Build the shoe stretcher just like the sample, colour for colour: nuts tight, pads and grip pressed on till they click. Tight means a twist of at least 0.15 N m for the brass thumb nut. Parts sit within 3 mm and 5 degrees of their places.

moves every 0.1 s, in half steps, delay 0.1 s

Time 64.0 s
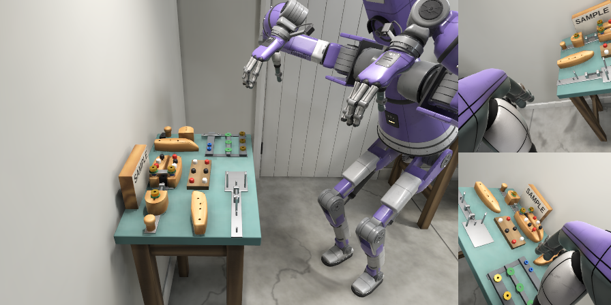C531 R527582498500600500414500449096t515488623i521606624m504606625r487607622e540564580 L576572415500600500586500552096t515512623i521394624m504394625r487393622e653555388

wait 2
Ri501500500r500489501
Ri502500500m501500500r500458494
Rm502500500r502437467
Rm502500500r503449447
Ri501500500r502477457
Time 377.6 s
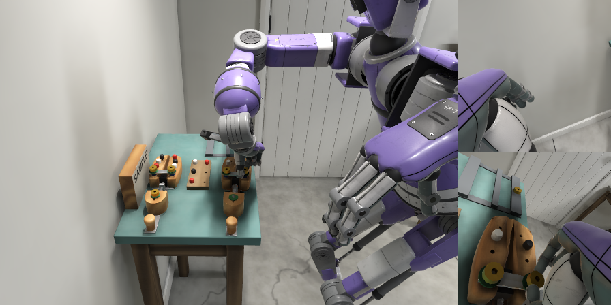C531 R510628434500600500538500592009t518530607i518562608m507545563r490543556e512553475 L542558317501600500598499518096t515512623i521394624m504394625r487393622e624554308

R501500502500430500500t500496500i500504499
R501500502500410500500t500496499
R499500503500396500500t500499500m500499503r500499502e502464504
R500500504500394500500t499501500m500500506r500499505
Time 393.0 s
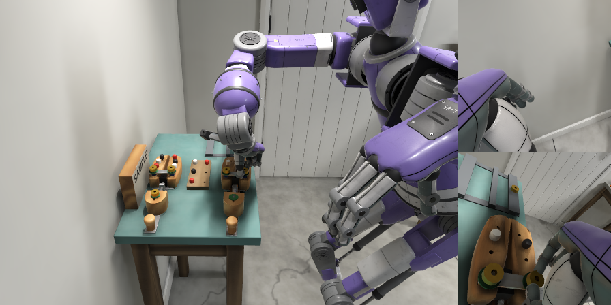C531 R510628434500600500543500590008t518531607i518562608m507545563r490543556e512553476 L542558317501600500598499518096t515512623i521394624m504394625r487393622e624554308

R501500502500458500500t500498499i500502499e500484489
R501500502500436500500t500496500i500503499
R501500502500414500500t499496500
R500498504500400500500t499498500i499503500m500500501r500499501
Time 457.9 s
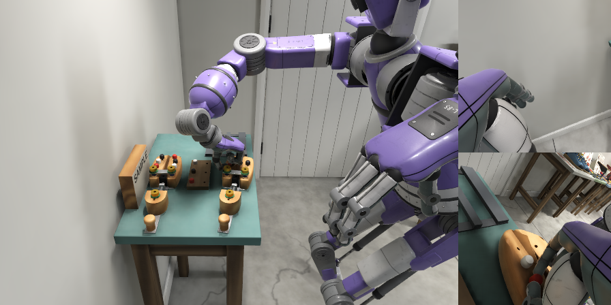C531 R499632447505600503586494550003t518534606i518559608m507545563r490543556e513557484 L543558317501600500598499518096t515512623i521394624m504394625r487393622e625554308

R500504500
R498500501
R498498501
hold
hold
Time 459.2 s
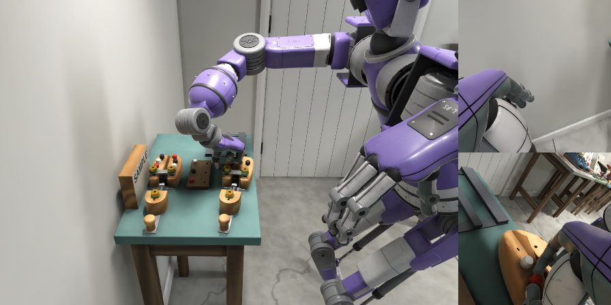C531 R499632447505600503586494550008t518530607i518561609m507545563r490543556e513557485 L542558317501600500598499518096t515512623i521394624m504394625r487393622e625554308

Rt499496499i499504499r500497507
Rm500500506r500499506
R500494500i500499500m499500506r500500504
R498480501500498500500t500501500
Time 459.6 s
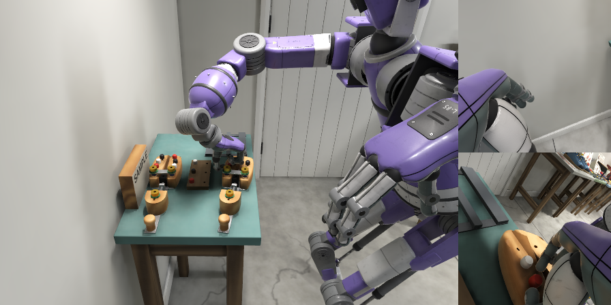C531 R499632447505600503586494550014t518526606i517567608m507544570r490540564e513557485 L542558317501600500598499518096t515512623i521394624m504394625r487393622e625554308

R492474501500486500500
R479486502500466500500m500500501r500500501
R468500501498448501500
R461508501498436501500
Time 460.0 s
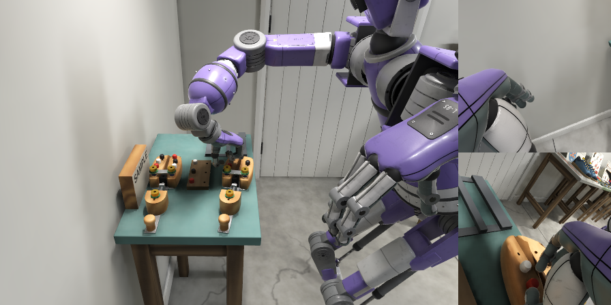C531 R496628447505600503577494564013t518527606i517567608m506544574r490540566e513554482 L542558317501600500598499518096t515512623i521394624m504394625r487393622e625554308

R460508504499432503500
R460508504501432502500
R458508504501432502500e499480483
R458508503501430502500
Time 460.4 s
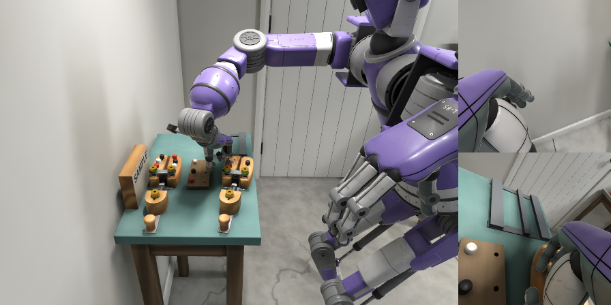C531 R487630448503600504537495593013t518527606i517567608m506543574r490540566e513552477 L542558317501600500598499518096t515512623i521394624m504394625r487393622e625554308

R458508504501430502500
R460508504501432502500
R460508504501434502500
R462508503501438502500e501504528
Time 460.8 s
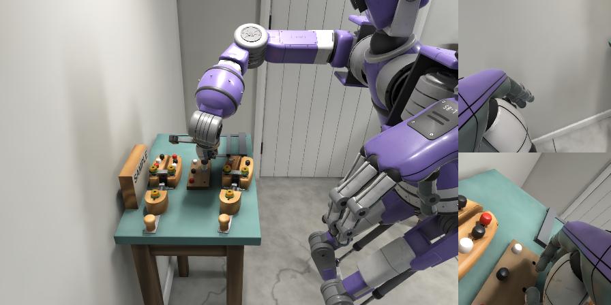C531 R478632449499600505487495599013t518527606i517567608m506543574r490540566e513549478 L542558317501600500598499518096t515512623i521394624m504394625r487393622e625554308

R467508503502444499500e502520540
R477506503500460500500e502516530
R486502502501474502500e502506521
R494502500
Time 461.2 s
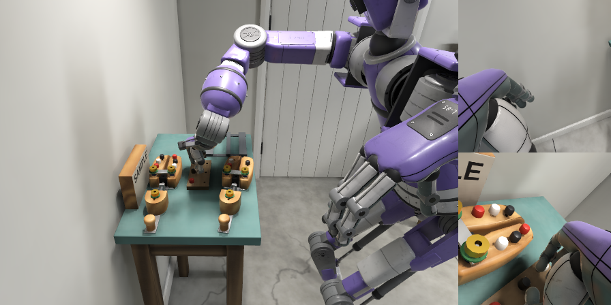C531 R472633449498600506453494588013t518527606i517567608m506543574r490540566e513551484 L542558317501600500598499518096t515512623i521394624m504394625r487393622e625554308

hold
hold
R500500500500500500500
hold
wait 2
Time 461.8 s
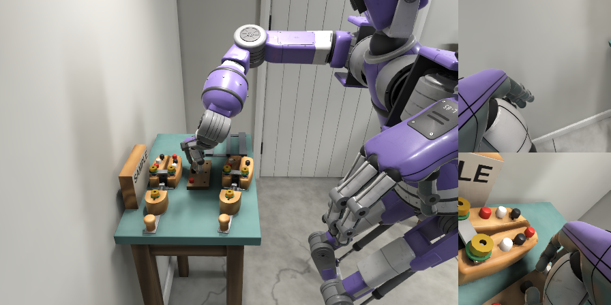C531 R472633449497600506450493587013t518527606i517567608m506543574r490540566e513552484 L542558317501600500598499518096t515512623i521394624m504394625r487393622e624554308

R500504500
R500508500498500501500
R500510500
R500510500
R500510500
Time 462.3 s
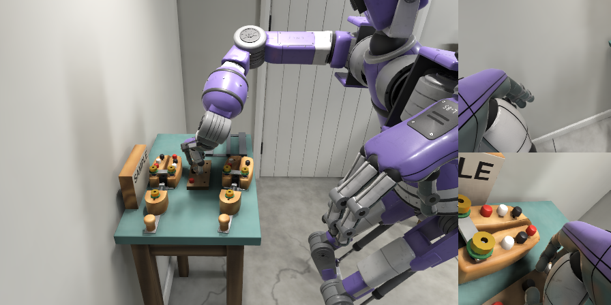C531 R472635449497600505450494587013t518527606i517567608m506543574r490540566e513553484 L542558317501600500598499518096t515512623i521394624m504394625r487393622e624554308

R500510500
R500510500
R500510500e501516502
R500510500e501524508
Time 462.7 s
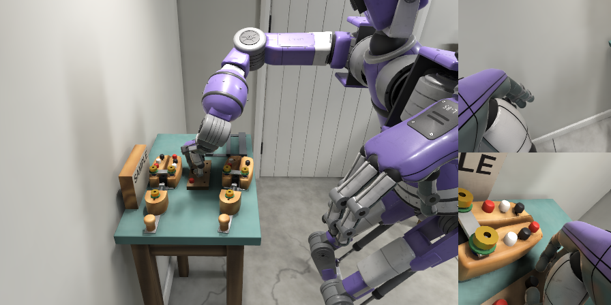C531 R472637449497600505450494587013t518527606i517567608m506543574r490540566e513555484 L542558317501600500598499518096t515512623i521394624m504394625r487393622e624554308

R500508500e501520508
hold
hold
hold
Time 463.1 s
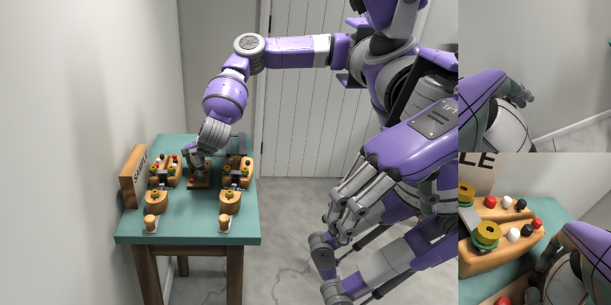C531 R472638449497600505450494587013t518527606i517567608m506543574r490540566e513557485 L542558317501600500598499518096t515512623i521394624m504394625r487393622e624554308

Rt500501501i500498500
Rt500504500i501495500
Rt500505500i501495500
Ri501495500
Ri500495500
Rt500501500i500495500
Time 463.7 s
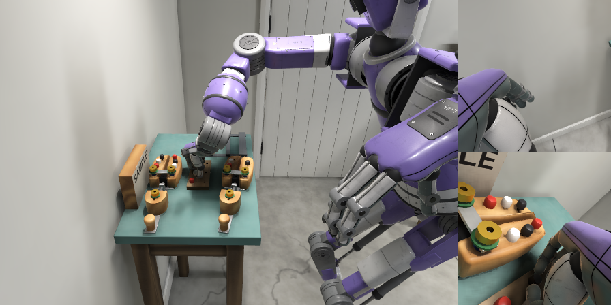C531 R472638449497600505450494587005t518532606i518561608m506544574r490540566e513557485 L542558317501600500598499518096t515512623i521394624m504394625r487393622e624554308

Ri500497500
Rt500500499i500498498
Rt500503498i501496497m500500498r500500497
Rt500505497i501495496m500500497
